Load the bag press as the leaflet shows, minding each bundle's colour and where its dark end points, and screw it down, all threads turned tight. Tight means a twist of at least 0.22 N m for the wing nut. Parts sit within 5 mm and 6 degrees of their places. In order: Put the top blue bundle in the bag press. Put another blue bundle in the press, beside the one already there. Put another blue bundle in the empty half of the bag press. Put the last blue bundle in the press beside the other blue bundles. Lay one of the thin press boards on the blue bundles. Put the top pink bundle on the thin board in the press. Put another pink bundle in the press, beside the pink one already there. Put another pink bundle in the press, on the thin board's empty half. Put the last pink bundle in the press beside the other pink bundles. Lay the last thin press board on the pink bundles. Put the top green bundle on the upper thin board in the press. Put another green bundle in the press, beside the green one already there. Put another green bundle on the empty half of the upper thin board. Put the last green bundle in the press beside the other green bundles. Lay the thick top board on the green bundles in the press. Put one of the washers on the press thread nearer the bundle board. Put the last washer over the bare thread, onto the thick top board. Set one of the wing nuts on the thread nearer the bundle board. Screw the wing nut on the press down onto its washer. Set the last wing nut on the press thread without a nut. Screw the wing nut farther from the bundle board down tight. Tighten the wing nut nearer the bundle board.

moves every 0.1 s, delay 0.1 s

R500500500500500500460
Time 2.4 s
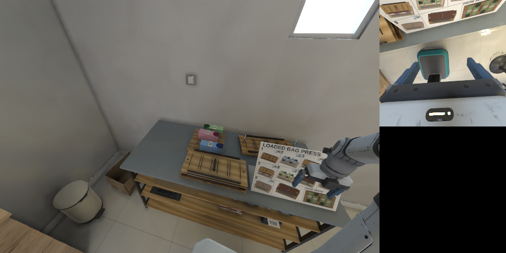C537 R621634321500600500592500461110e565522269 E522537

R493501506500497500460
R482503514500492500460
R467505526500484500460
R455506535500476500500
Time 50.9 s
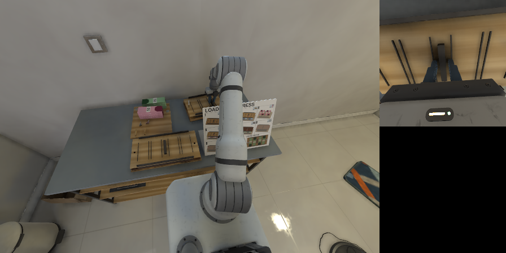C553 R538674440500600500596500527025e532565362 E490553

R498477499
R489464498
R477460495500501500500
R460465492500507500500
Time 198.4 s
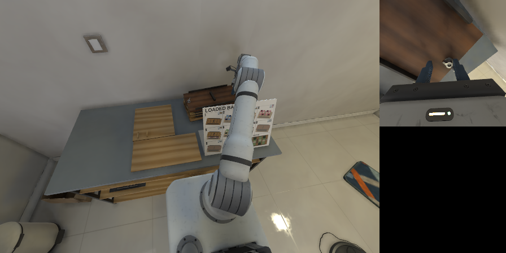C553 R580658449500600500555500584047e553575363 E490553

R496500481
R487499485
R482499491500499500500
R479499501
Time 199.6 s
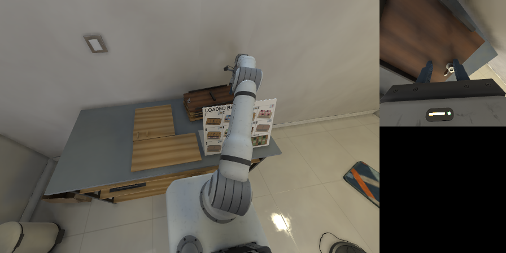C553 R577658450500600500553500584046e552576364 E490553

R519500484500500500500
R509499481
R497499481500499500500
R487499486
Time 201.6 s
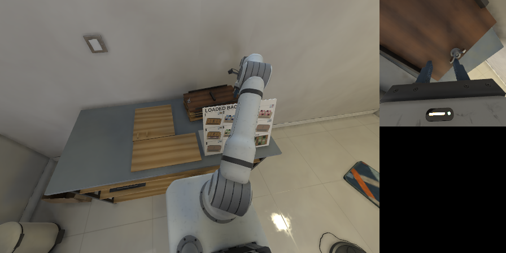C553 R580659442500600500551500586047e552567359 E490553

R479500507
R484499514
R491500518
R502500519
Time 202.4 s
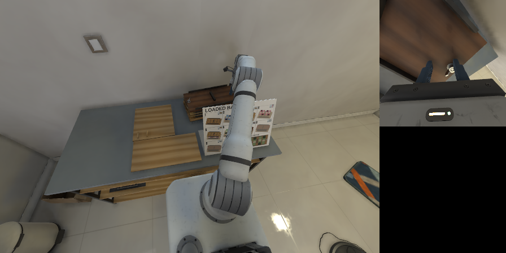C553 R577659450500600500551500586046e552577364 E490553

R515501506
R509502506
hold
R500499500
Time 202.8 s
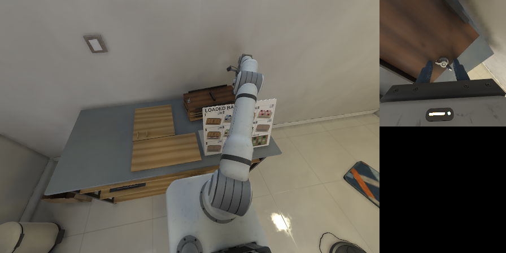C553 R581659452500600500550500587047e554581365 E490553

hold
hold
R500500500500500500460
hold
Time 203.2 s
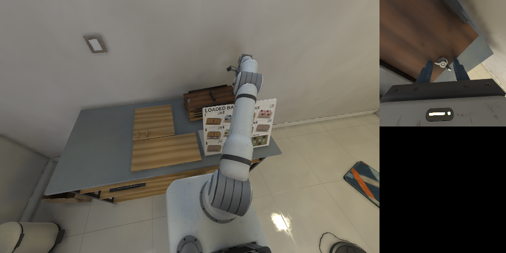C553 R582659452500600500550500587047e554581365 E490553

hold
hold
hold
hold
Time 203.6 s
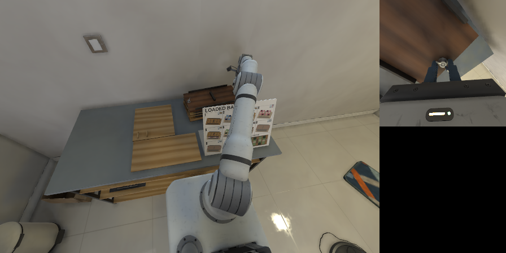C553 R582659452500600500550500587015e554582365 E490553

hold
hold
R500499499500512500500
R500500499500534500500
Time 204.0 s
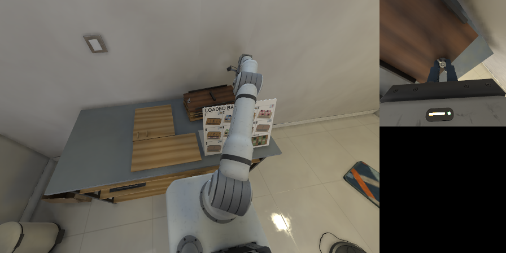C553 R582659452500600500550500587014e554582365 E490553

R500500499500552501500
R499500499500559501500
R499500499499560501500
R499500499499560501500
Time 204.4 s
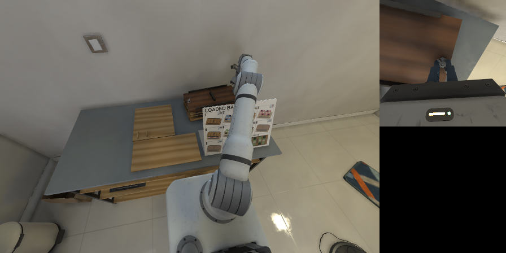C553 R582659452500600501594499534014e554582365 E490553

R499500499499560501500
R499500499500560500500
R499499499500560500500
R499499499500560501500
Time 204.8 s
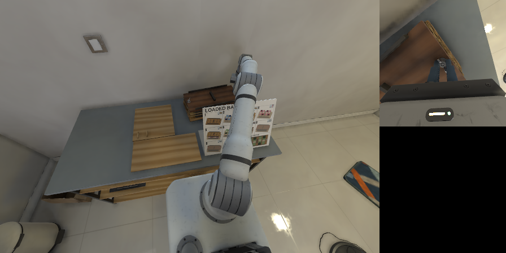C553 R582659452501600500589500455014e554582365 E490553

R499499499500560501500
R499499499500560501500
R499499499500560501500
R499499499500560501500
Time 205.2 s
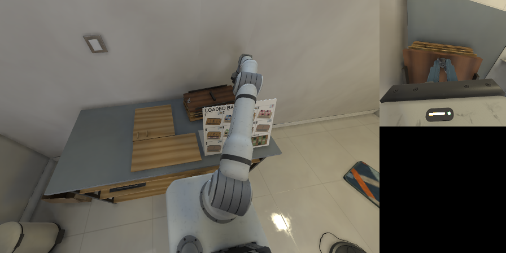C553 R582659452500600500537500407014e554582365 E490553

R499499499500548500500
R499499499500526500500
R499499499500509500500
hold
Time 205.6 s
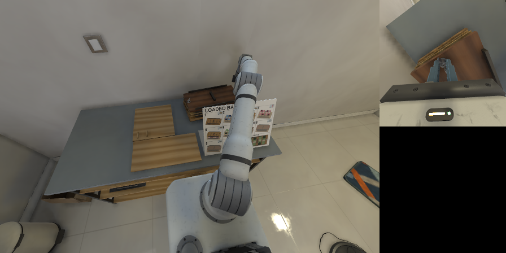C553 R582659452500600500475500403014e554582365 E490553

hold
R499500499500518501505
R499500499500533501500
R499500499500529500500
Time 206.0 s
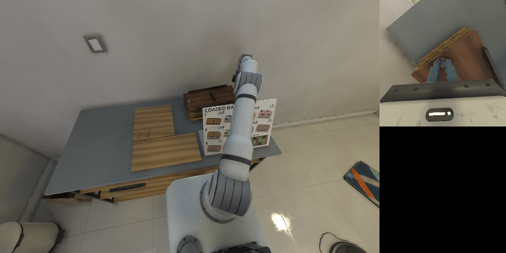C553 R582659452500600500462500408015e554582365 E490553

R500500499499514500505
hold
hold
hold
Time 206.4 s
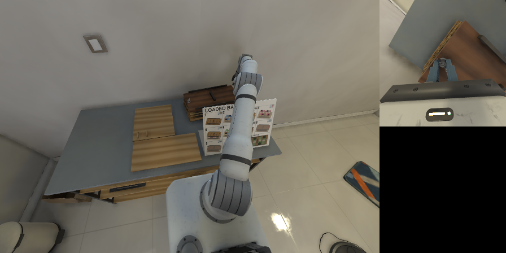C553 R582659452500600500447500416015e554582365 E490553

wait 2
R499500499500511501500
R499500499500518501500
R500500499500516500505
R500500499500510500505
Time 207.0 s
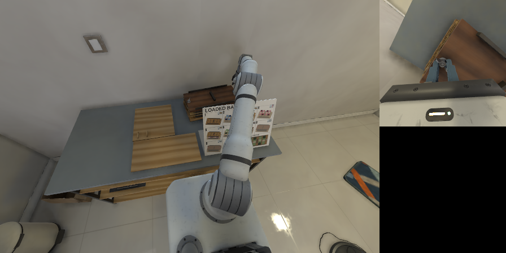C553 R581659452500600500438500422018e554582365 E490553

R501500499500507500505
hold
R501500499500504500505
R501500499500504500500
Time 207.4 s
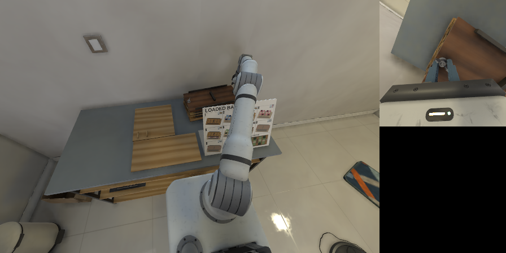C553 R581659452500600500435500424019e554582365 E490553

hold
hold
R501500499500504500517
hold
R500499500
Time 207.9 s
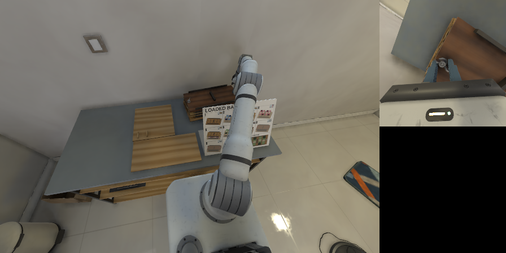C553 R582660452500600500434500425033e554582365 E490553

hold
R500494500
R500484500
R500475500
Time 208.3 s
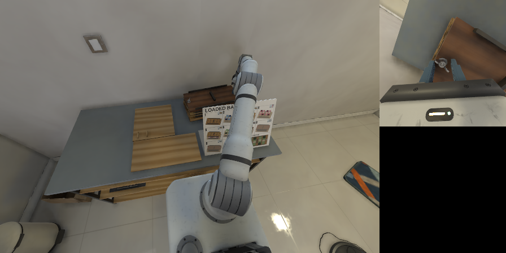C553 R582658452500600500433500426036e554581365 E490553

R500472500
R491474497500495500500
R477476493500487500500
R464480490500473500497
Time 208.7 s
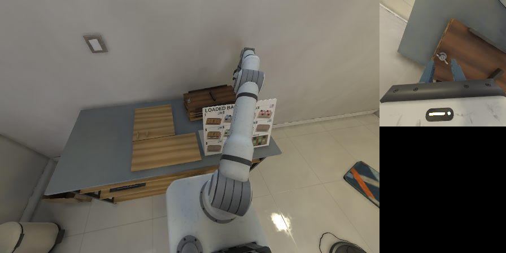C553 R579648451500600500436500423036e551573362 E490553

R460488488500458500500
R462496489499448500500
R465499489499444500500
R467499490500443500500
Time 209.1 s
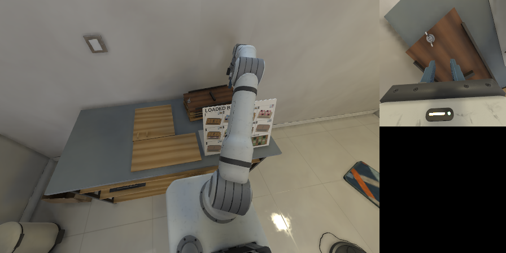C553 R564644447500600500489500401033e543562359 E490553

R468500490500443500500
R470499491500444500500
R471500492500444500500
R473500492500443500500
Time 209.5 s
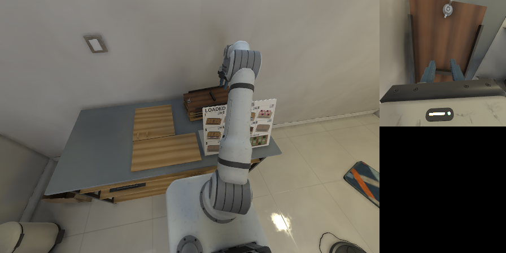C553 R552644444500600500563500422033e537556356 E490553

R473500492500443500500
R473500492499443500500
R473499492499443500500
R473499492500443500500
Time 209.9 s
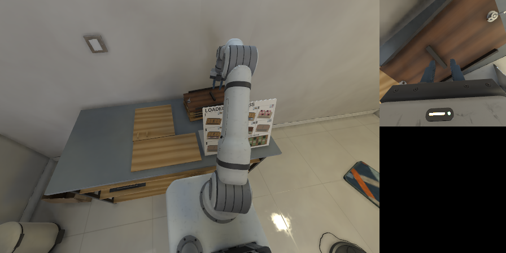C553 R541644441500600500599500490033e532552354 E490553

R473500492500443500500
R473500492500444500500
R473499492500444500500
R472499492500443500500
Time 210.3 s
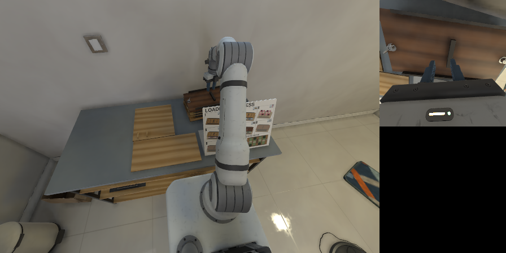C553 R530644438500600500578500563033e527549351 E490553

R471499492500443500500
R471500491500443500500
R470500491500444500500
R468500490500444500500
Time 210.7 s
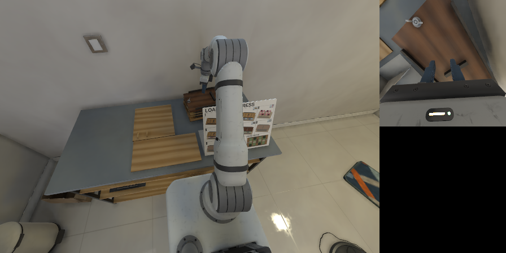C553 R519644434500600500510500599033e521547349 E490553

R466501490500443500500
R463504489500445500500
R460509488500449500500
R463515490500462500500
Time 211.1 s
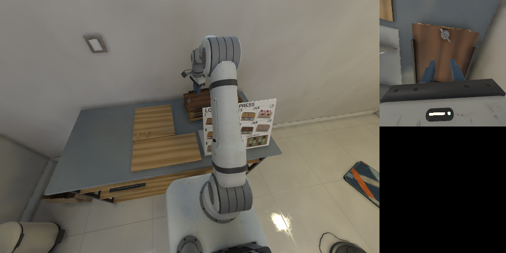C553 R504645430501600500438500579033e514545347 E490553

R474522492500481501500
R487520496500495501500
R496511498
R498503499500500500500
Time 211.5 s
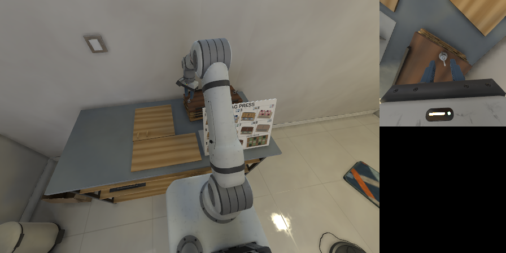C553 R495652428500600500421500561033e511547348 E490553

R500500500
hold
R501500500500502500500
R500504500500509500500
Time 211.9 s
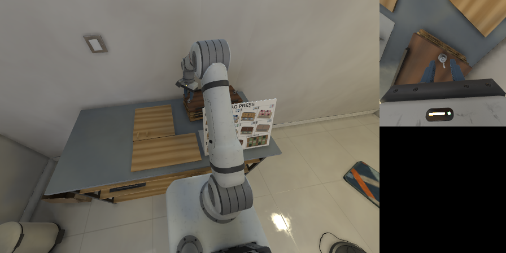C553 R495653428500600500421500561033e511548349 E490553

R501509500500515500500
R501514501500512500500
R501514500500505500474
R500511500
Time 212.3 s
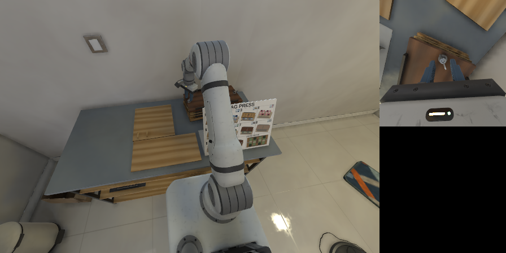C553 R495657428500600500430500572033e510550350 E490553

R500507500
R500503500
hold
hold
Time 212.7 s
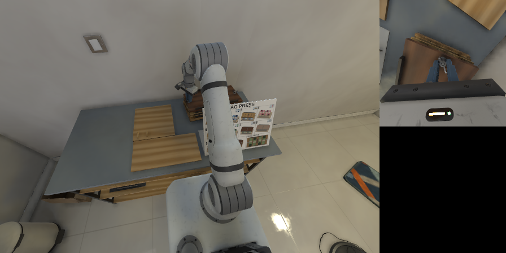C553 R495659428500600500430500572015e510551351 E490553

hold
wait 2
R500500499500523500505
R500500499500546500500
R500500500500559500500
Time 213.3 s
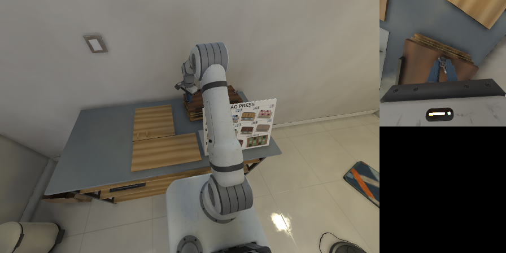C553 R495659428500600500445500584014e510550351 E490553

R500500500500559500500
R500500500500559500500
R500500500500560500500
R500500500500560500500
